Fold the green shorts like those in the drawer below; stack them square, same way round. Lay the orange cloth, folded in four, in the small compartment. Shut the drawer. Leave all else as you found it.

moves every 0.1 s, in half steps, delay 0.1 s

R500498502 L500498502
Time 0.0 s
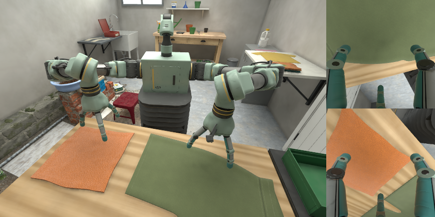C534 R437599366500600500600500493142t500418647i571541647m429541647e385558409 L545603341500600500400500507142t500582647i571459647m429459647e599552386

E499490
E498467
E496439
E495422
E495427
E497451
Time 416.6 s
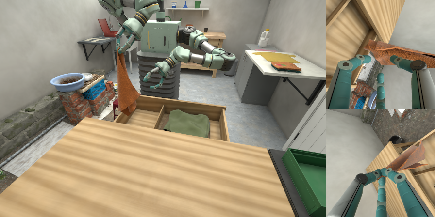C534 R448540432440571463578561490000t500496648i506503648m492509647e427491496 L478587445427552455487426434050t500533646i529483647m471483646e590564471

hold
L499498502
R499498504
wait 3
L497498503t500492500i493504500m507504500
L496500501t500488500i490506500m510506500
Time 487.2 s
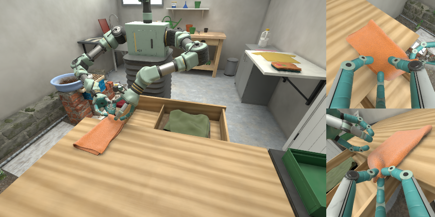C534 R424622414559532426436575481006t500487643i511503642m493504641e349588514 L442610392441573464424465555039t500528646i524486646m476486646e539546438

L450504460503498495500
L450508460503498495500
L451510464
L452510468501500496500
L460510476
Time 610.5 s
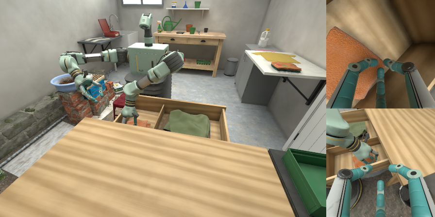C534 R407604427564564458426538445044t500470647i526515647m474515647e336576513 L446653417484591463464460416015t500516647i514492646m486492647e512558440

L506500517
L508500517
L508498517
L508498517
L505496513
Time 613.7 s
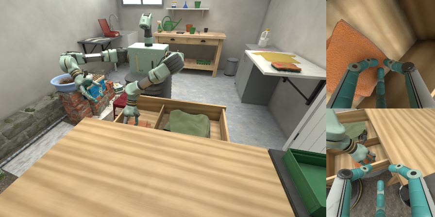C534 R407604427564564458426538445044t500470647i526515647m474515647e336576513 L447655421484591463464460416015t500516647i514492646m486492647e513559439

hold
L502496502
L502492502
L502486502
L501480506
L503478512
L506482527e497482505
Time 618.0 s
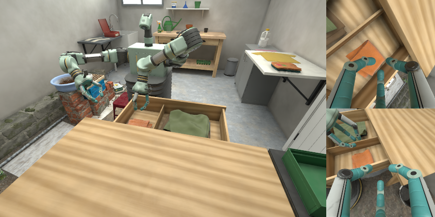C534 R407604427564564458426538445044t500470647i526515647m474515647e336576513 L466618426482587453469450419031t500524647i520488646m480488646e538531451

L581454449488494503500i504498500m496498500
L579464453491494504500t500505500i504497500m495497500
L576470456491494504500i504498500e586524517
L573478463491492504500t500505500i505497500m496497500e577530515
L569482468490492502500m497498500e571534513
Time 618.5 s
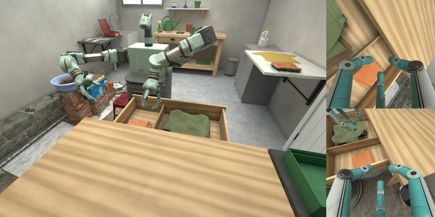C534 R407604427564564458426538445044t500470647i526515647m474515647e336576513 L482610415482582446474443422044t500530647i526485646m474485647e557532457

L564488473492494502500t500503500m497498500e560530513
L556490477492496502500e558534511
L547492481494496501500e545532508
L538494485496496501500e536530506
L526496490496496501500
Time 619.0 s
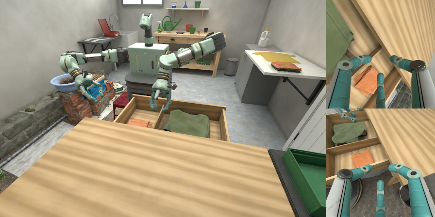C534 R407604427564564458426538445044t500470647i526515647m474515647e336576513 L494608410483579442478439424050t500533647i529484646m471483647e569539460

L519498494
hold
hold
L502496502
hold
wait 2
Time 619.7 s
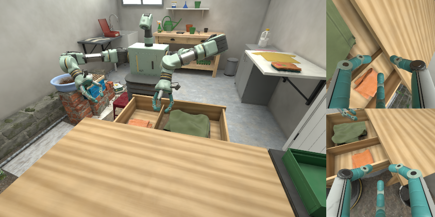C534 R407604427564564458426538445044t500470647i526515647m474515647e336576513 L496608409483579441479438424050t500533647i529484646m471483647e571540460

hold
hold
L498496502
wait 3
B499500500
B491501500
B477504500
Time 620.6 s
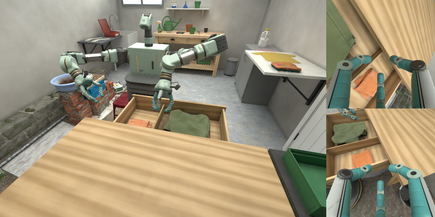C534 R407605428564564458426538445044t500470647i526515647m474515647e336576514 L496608409483579441479439424050t500533647i529484646m471483647e571540461

B461507500
B449509500
B442510500
B442510500
B448509500
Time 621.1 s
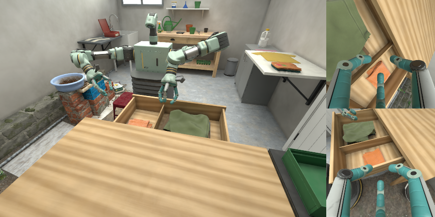C534 R418603452564564457426538445044t500470647i526515647m474515647e345576537 L506607433483578440479438425050t500533647i529484646m471483647e581540484

B459507500
B475504499
hold
hold
hold
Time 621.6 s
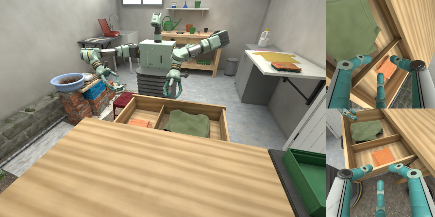C534 R422604462564564458426538445044t500470647i526515647m474515647e350577547 L510608443483579441479438424050t500533647i529484646m471483647e585540494

hold
hold
hold
hold
L500500498
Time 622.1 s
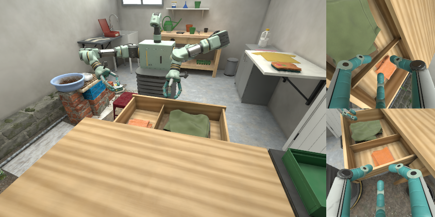C534 R422604462564564457426538445044t500470647i526515647m474515647e350576548 L510608443483579440479438424050t500533647i529484646m471483647e585540495

hold
hold
hold
L503496503t500497500i498501500m502501500
L505498505498502500500t500496499i496502499m505503499
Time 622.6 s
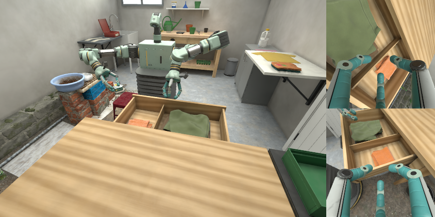C534 R422604462564564458426538445044t500470647i526515647m474515647e350576548 L510608443483579441479438424049t500533647i528484646m471483647e585540494

L512498506498504500500t500488496i485509495m515509494
L519498510498508500500t500495500i497502500m504502500
L525498513496510501500i498501501m502501501
L532498515496512501500t500500502i501500503m499499503e546528522
L537500518494514501500t500497501i498501501m502501501e553536527
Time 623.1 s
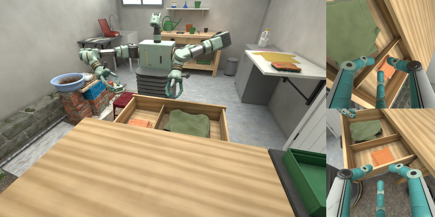C534 R422604462564564458426538445044t500470647i526515647m474515647e350576548 L514608444480577440475437427034t500525646i522488646m478487646e591542498

L541498519494516501500t500496500i497502500m503502500e563546533
L547500524492518502500t500495500i496502500m504502500
L551500525492520502500t500495498i493504497m506504497e578560552
L556500530491522504500t500487495i483509492m516509492e580572563
L561500533491524504500t500496501i497502501m503502501e581582574
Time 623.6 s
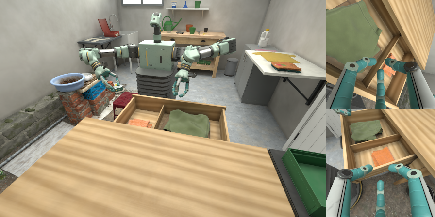C534 R422604462564564458426538445044t500470647i526515647m474515647e350577548 L524608449470574440466433434015t500517645i513493644m487492644e607554508

L566502536488526503500i501499503e580584586
L569502540488528503500t500501503i503498504m497498504
L569502541488530503500t500496500i498501501m502501501
L568502544488530503500t500495500
L570506547488526503500t500495500i496502500m504502500
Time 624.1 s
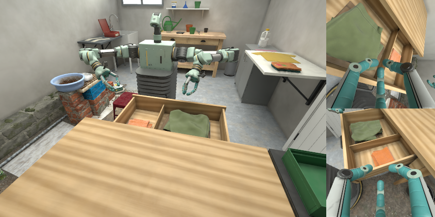C534 R422604462564564458426538445044t500470647i526515647m474515647e350577548 L538609457456568441456427448009t500512646i511494646m489493646e623574529

L575508550487522505500t500495500i496502500m504502500
L581514557487518507500t500495500i496502500m504502500
L582520563487516507500t500495500i496502500m504502500
L578526564487516505500i496503500m504503500e496602626
L571530559487516505500t500498499i498502499m502502499e485590614
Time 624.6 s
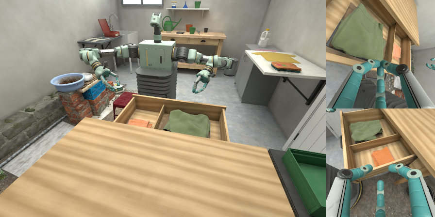C534 R422604462564564458426538445044t500470647i526515647m474515647e350577548 L554613469445560442453420462000t500507648i507495647m493495647e628597557

L557534550487514505500t500495498i494504497m506504497
L542538541489512507500t500494497
L528550533491510506500
L518560527493506506500
L511574522495504505500e478540546
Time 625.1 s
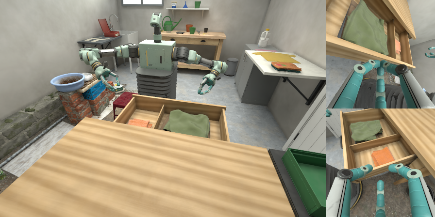C534 R422604462564564458426538445044t500470647i526515647m474515647e350576548 L563622477437553443454415472000t500506647i507496647m493496647e623610575

L508580519495502505500e475546543
L505580513495502505500e475544533
L504576507495502503500e477540524
L500566500497500503500
L499558494497500503500
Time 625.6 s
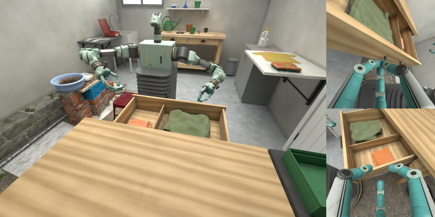C534 R422604462564564458426538445044t500470647i526515647m474515647e350576548 L565639480434548442457413476000t500506647i507496647m493496647e618619582

L497548486
L496542484m505503497
L497536480498500500500i495503497
L495532481t500495497
L496526482499500502500e492522481
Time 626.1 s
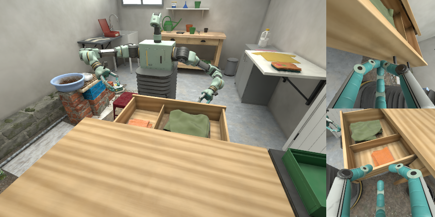C534 R422604462564564458426538445044t500470647i526515647m474515647e350577548 L564649476434546441458412477000t500506647i507495647m493495647e617623580

L495520487
L498512490
L499506494498500500500
Lt500496498
hold
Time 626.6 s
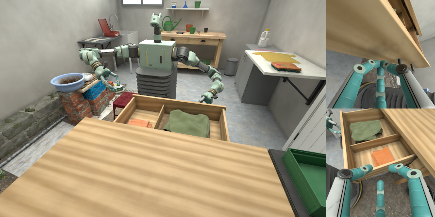C534 R422604462564564458426538445044t500470647i526515647m474515647e350577548 L563652473433545441459411478000t500506647i507495647m493495647e615626577

hold
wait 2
Le521466493
Le538434487
Le550408478
Li496502497e545408473
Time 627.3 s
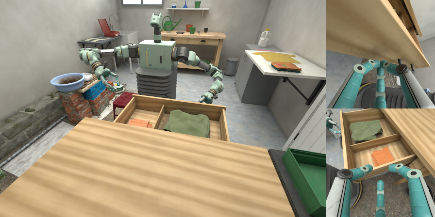C534 R422604462564564458426538445044t500470647i526515647m474515647e350577548 L563652473433545441459411478000t500506647i507495647m493495647e620618576

Le540410468
Lm504502497e533414466
Le524428464
Le519438465
Le515444468
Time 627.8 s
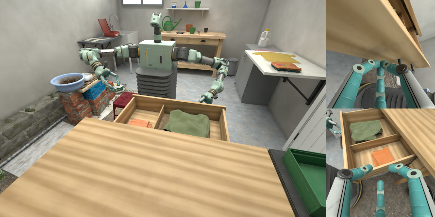C534 R422604462564564458426538445044t500470647i526515647m474515647e350576548 L563652473433545441459411478000t500506647i507495647m493495646e627600570

Le511452469
Le510456471
Le506466474
Le506464474
hold
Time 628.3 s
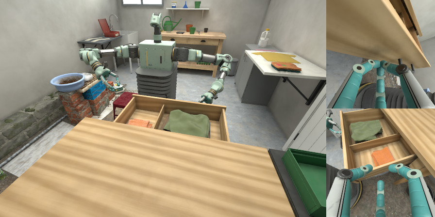C534 R422604462564564458426538445044t500470647i526515647m474515647e350577548 L563652473433545441459411478000t500506647i507495647m493495646e629591564

Le503474479
Le503472477
L498498500
Le503474477
Le501480477
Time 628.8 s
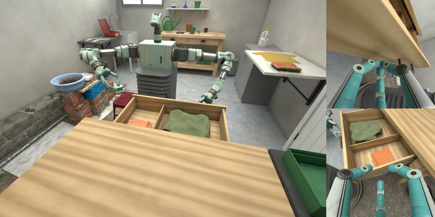C534 R422604462564564458426538445044t500470647i526515647m474515647e350576548 L563652473433545441459411478000t500506647i507495647m493495646e629586560

Le502472475
Le501476477
Le501478479
Le500482482
L500498498500498500500
